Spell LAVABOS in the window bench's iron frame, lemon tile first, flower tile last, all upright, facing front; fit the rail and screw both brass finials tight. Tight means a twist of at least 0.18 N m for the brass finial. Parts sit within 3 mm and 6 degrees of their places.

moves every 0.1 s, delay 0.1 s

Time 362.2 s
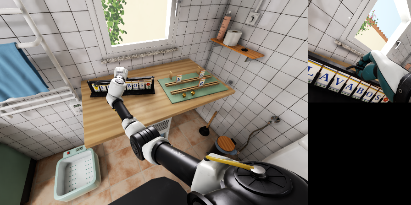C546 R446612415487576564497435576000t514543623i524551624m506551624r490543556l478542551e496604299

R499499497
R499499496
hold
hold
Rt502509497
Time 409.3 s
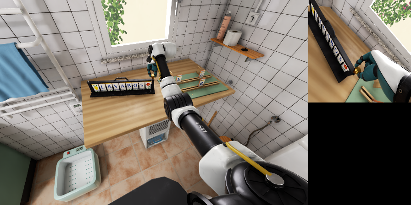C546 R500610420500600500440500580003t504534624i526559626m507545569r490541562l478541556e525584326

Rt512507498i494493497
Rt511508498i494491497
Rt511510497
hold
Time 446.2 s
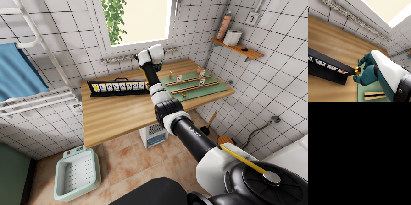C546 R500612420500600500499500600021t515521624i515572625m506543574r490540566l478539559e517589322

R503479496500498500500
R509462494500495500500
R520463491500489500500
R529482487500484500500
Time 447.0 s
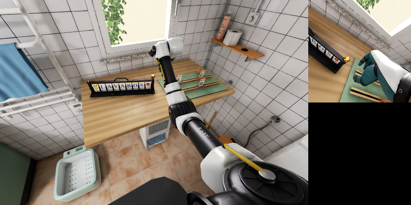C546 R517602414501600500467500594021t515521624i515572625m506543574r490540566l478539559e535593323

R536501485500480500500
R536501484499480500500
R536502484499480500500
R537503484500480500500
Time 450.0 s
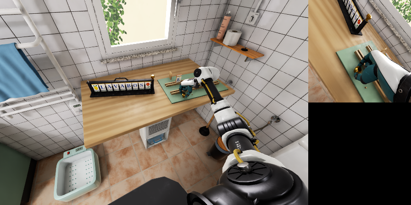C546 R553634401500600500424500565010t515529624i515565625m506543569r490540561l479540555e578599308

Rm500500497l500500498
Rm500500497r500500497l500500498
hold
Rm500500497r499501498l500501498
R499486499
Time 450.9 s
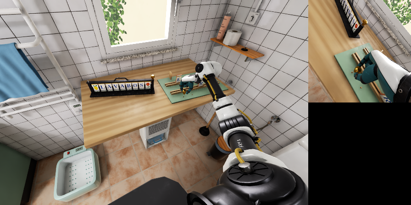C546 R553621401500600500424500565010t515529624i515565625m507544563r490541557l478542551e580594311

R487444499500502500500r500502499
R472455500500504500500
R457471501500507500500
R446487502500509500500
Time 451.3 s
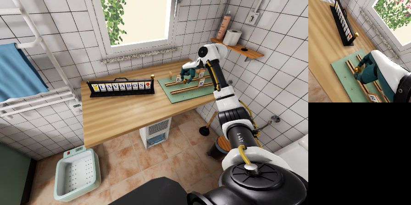C546 R546602401500600500426500568011t515529624i515565625m507545563r490543556l478542551e572591317

R441494502500511500500
R441497502500511500500
R442498502500510500500
R442498502500510500500
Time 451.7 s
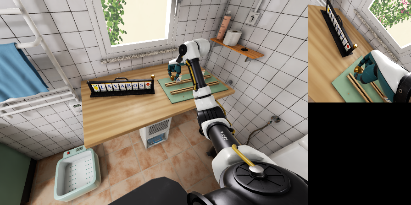C546 R525600402500600500437500577011t515529624i515565625m507545563r490543556l478542551e550597320

R442498502501510500500
R441498502501511500500
R441499502500511499500
R441498503500511499500
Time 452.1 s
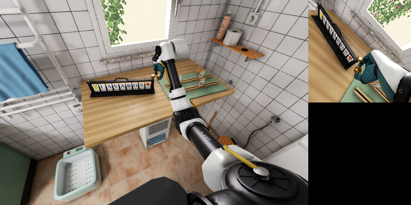C546 R503601403500600500448500585011t515529624i515565625m507545563r490543556l478542551e526597320

R442498503501510499500
R442498502501510500500
R442498502501510500500
R453497501501508500500
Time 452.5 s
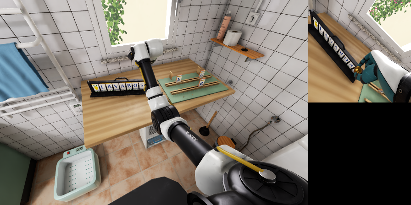C546 R481601404500600500460500592011t515529624i515565625m507545563r490543556l478542551e507591317

R474497500
R493498499
hold
hold
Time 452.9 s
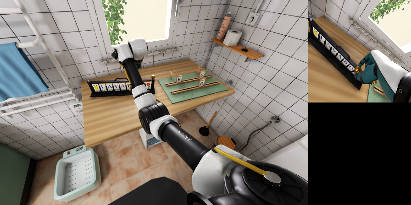C546 R472601405501600500465500594011t515529624i515565625m507545563r490543556l478542551e503589316

hold
hold
B502501503
B509503511
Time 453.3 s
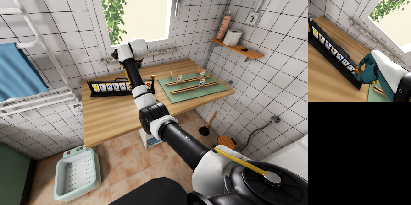C546 R471601405500600500465500594011t515529624i515565625m507545563r490543556l478542551e502589316

B519507523
B528511535
B535515544
B539517550
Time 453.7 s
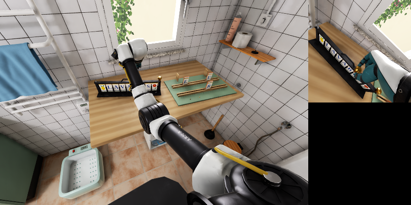C546 R471600405500600501465499594011t515529624i515565625m507545563r490543556l478542551e498588318

B540517551
B539516550
R502496497500501500500 B534514544
B527512536
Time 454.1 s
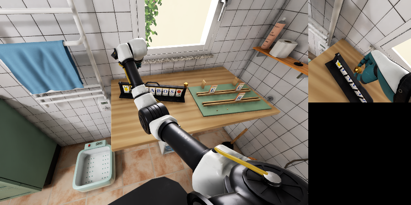C546 R472601405501600500465500594011t515529624i515565625m507545563r490543556l478542551e501589316

B519508524
B509503511
hold
hold
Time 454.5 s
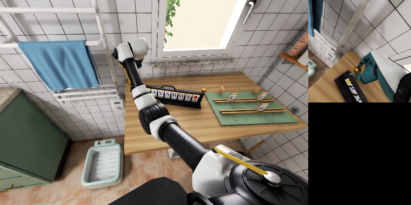C546 R473601404501600500466500594011t515529624i515565625m507545563r490543556l478542551e505589314

hold
hold
hold
hold
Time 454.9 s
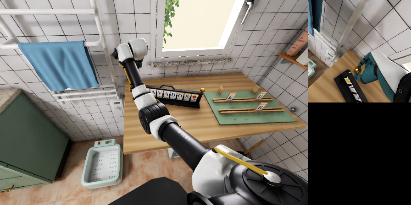C546 R471601405500600500466500594011t515529624i515565625m507545563r490543556l478542551e502588316

hold
hold
R501498498
hold
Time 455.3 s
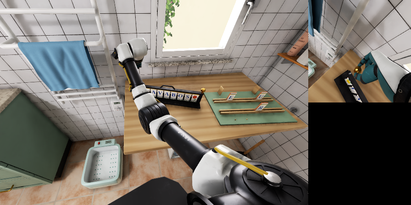C546 R472601405500600500466500594011t515529624i515565625m507545563r490543556l478542551e503588315

R499499498
R498508497
R498517496
R499517496
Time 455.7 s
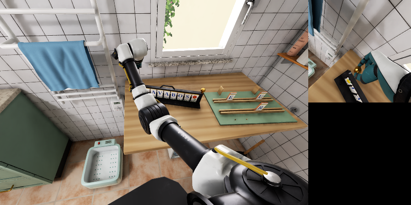C546 R471603405500600500466500594011t515529624i515565625m507545563r490543556l478542551e503590314

hold
hold
hold
R499499498
R500501498
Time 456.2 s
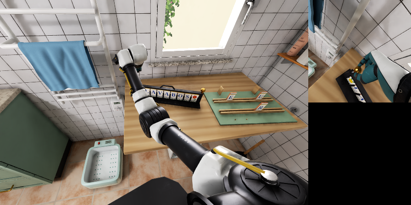C546 R471606404500600500466500594011t515529624i515565625m507545563r490543556l478542551e503592314

R500503498
R500503498
R500502498
R500501498
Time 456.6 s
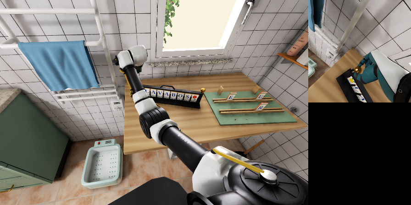C546 R471608404501600500466500594011t515529624i515565625m507545563r490543556l478542551e503593313

R500501498
hold
R500501499
R499501499
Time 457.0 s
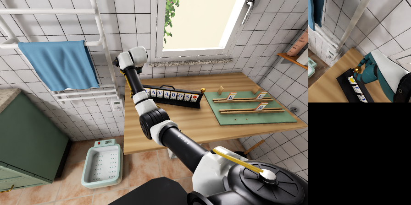C546 R471609404500600500466500594011t515529624i515565625m507545563r490543556l478542551e503594313

R499502498
R499501498
R500501499
hold
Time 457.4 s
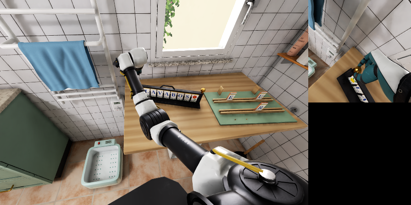C546 R471610404501600500466500594011t515529624i515565625m507545563r490543556l478542551e504594313

hold
Rt500506498i501494498m500500501r500500501l500500501
Rt500496500i500504500m500500502r500499502
Rt498496500i501505500m500500503r500499502l500499502
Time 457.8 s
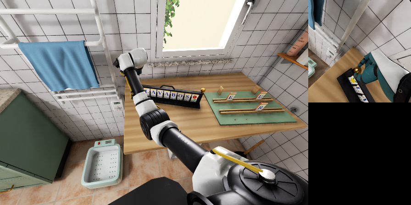C546 R471611404500600500466500594013t515528624i515565625m507545564r490543557l478542552e504594313

Rt494497500i506503500r500499502l501499502
Rt488502500i512499500m500500502r500500502
Rt486506500i514494500m500500502l501500502
Rt489508500i510493500r500500501
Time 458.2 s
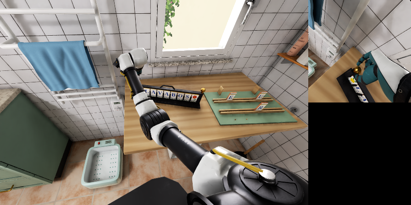C546 R471611404500600500466500594013t504527625i527566625m507545567r490542559l479541554e504594313

Rt497509500i502492499m500500502r500500501
Rt505511499i496490498r500500501
Rt509511499i493488497
Rt510507500i495492498r500500501l500500501
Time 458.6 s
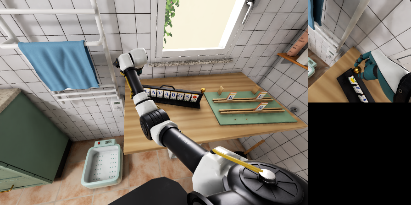C546 R471611404500600500466500594001t501535624i528558625m507545568r490542560l479541555e504594313

Rt510506500
Rt510506499i495493497
Rt511507498i494493497m500500501
Rt512507498i494493497
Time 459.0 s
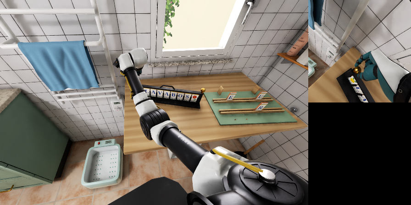C546 R471611404500600500466500594005t504532625i525560625m507545569r490542561l478541556e504594313

Rt512509498i494492497
Rt512510497i495492497
Rt511511497i495491497
Rt510512497
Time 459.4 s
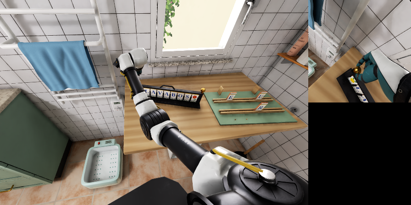C546 R471611404500600500466500594010t511529625i518563625m507545569r490542561l478541556e504594313

Rt504500500i497501500
Rt503497500i499504500
Rt502496499i500505499
R499498498t498498499i504503499
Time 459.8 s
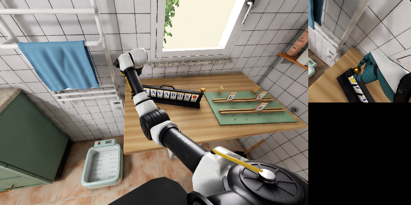C546 R471611404500600500466500594015t515526625i515567625m507545569r490542561l478541556e504594313

Rt490501500i509500500
Rt485505500i513496500
Rt486507500i512493500
Rt494508500i506492500
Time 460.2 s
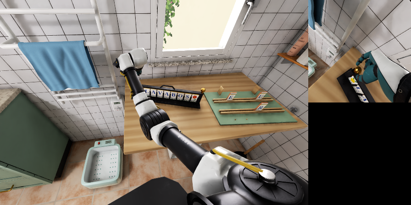C546 R471611404500600500466500594011t500529625i529565625m507545569r490542561l478541556e504594313

Rt503510500i499491499
Rt509512499i494489498
Rt511508500
Rt510507499
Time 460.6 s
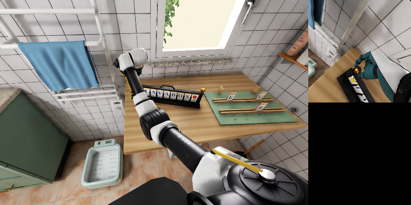C546 R471611404500600500466500594001t502535625i528558625m507545569r490542561l478541556e504594313

Rt510506499i495493497
Rt510507498i494493496
Rt511507498i493493497
Rt512508497i494493496
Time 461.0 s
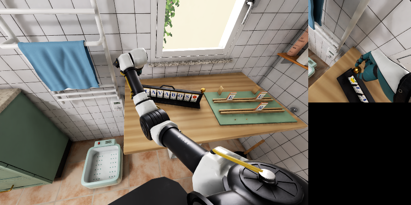C546 R471611404500600500466500594007t505531625i524561625m507545569r490542561l478541556e504594313

Rt511510497i494492497
Rt511511497i495491497
Ri496490497
Rt504500500i497501500
